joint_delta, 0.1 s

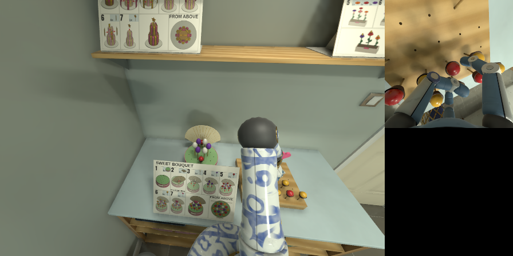R joints -11 43 -39 113 22 22 99, 487 -226 916, 9 -33 -94, -72 -67 16, 48, tips 0 28 103, 30 17 146, -29 17 147. Torso joints 594. Base. Camera 25 161 1629, 76 10 -64, 12 -99 0

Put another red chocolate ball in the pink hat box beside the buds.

R511508512500506487495501t500500500i500500500m500500500
